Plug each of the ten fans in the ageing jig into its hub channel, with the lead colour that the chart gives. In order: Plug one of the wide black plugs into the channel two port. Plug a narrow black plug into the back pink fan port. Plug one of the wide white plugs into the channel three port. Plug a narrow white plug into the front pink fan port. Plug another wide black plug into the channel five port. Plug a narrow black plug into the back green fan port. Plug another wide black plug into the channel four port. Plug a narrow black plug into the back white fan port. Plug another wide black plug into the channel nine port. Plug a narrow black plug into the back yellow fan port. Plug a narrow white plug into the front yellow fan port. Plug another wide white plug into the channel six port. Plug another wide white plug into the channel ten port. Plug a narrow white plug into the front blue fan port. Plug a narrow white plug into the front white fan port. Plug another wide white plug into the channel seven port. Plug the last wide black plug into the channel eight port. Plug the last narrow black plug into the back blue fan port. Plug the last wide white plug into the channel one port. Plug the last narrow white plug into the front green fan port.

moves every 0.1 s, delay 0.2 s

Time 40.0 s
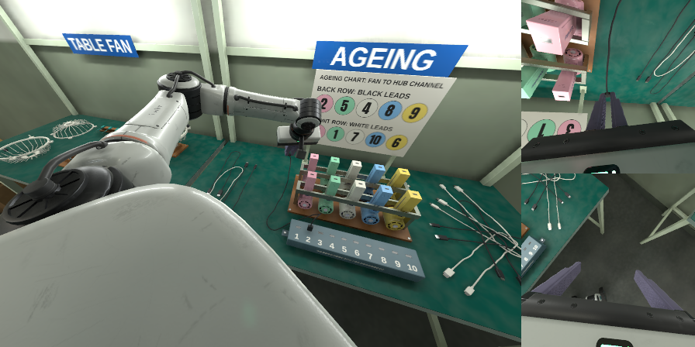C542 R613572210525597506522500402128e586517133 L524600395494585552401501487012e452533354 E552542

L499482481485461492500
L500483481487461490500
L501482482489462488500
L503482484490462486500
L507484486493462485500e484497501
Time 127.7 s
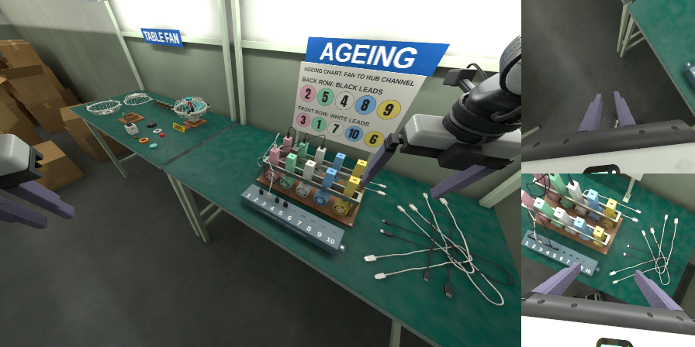C542 R566572328506597525597500478128e624517271 L392571291484597521580500560029e361527219 E488542

E377500
E401500
E429500
E459500
hold
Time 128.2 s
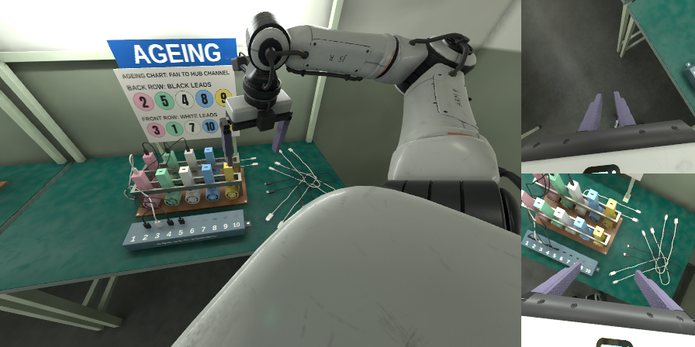C542 R486572351488597523588500547128e568517345 L379571209475597505521500598029e402527134 E447542

hold
hold
hold
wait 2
R503500506498504499460
R506500514495509497460e499505502
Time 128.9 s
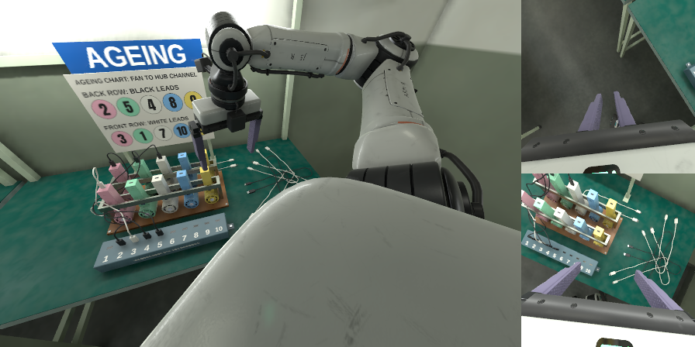C542 R474572349486597522583500555128e556517352 L382571198474597503511500599029e413527125 E441542

R511501526490516495460e496507503
R515502536485522493500e497503502
R518502544481528494460
R519504547479532495460
R520512541478533497460
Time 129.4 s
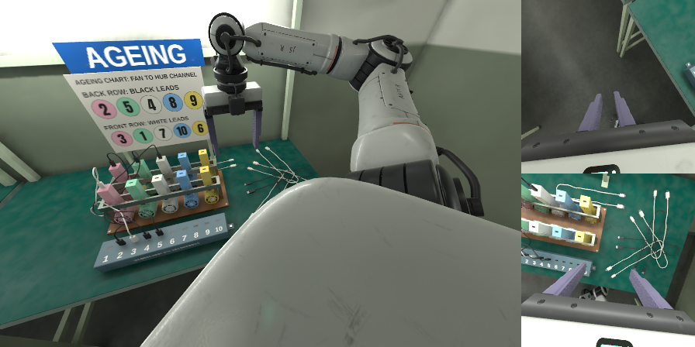C542 R480572362498600505596501529094e555519353 L382571198474597503511500599029e413527125 E441542

R519522532478533500460
R518536521478533504460
R518546512478534507474
R518551507479534510500
R516553505481533512500
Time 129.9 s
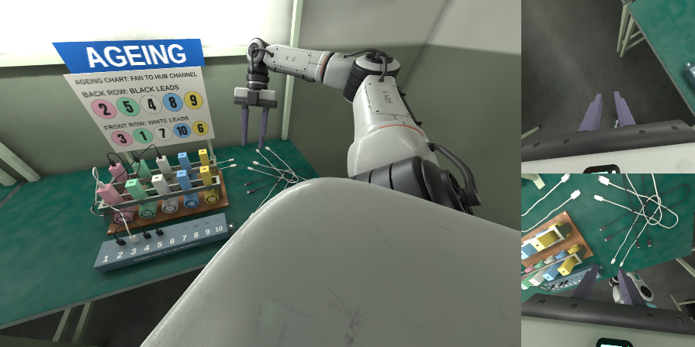C542 R490584380487592463594500466048e554524354 L382571198474597503511500599029e413527125 E441542

R515552506483532514500
R514550508486531516500
R514545509489527515500
R513540508493521513500
R510530507497514508500
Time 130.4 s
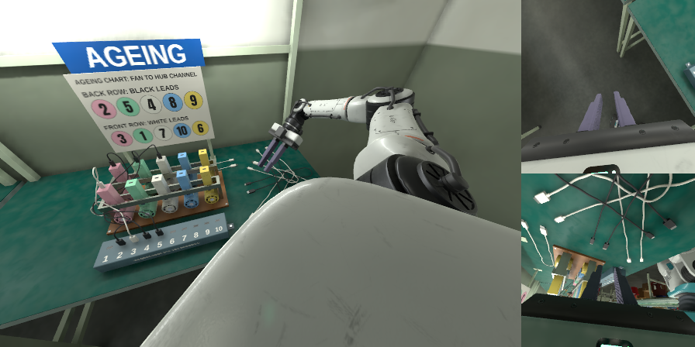C542 R499613383440567457557499418028e568539349 L382571198474597503511500599029e413527125 E441542

R507519505499508504500
R502509503
R500503501500501500500
hold
R500499500
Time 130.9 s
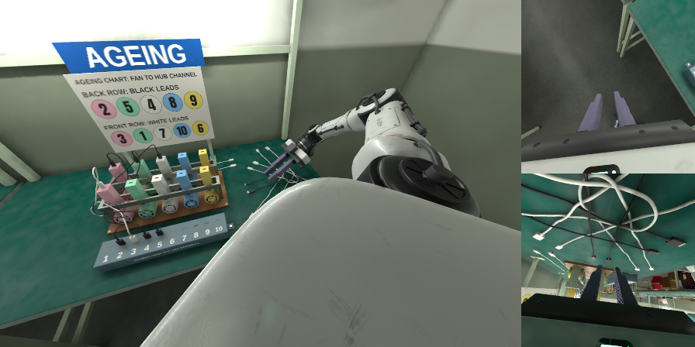C542 R503625386425558467541500409028e567540350 L382571198474597503511500599029e413527125 E441542

R499500500
R494502497
R487505494
R477509490
R469514486e490502504
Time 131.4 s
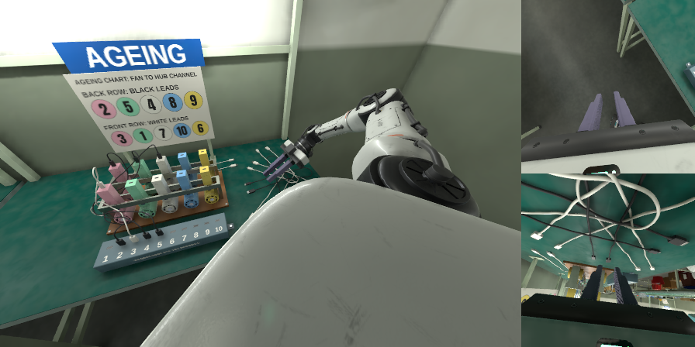C542 R501625385426558467540500409028e567540350 L382571198474597503511500599029e413527125 E441542

R471516487500499499500e489505505 Le499501500
R478517490e488507504
R487517493e489507503
R493514497e492508502
R498510499e495505501
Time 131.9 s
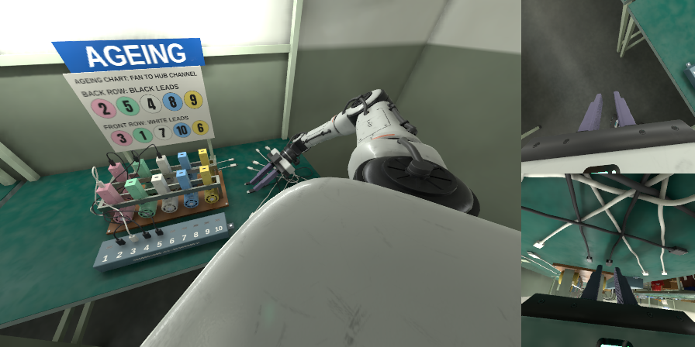C542 R488633379426559466542500409028e562542352 L382570198474597503511500599029e413527125 E441542

R500505500
R500502501
hold
hold
R500502501500500500472
hold
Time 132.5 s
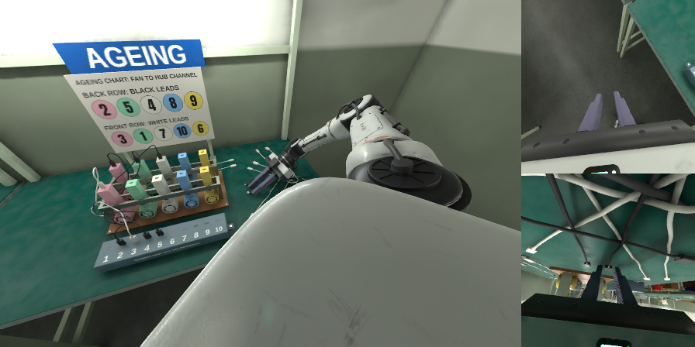C542 R486637379426558466542500409028e559545353 L382571198474597503511500599029e413527125 E441542

hold
hold
hold
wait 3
R500498499
R500492498501499498500
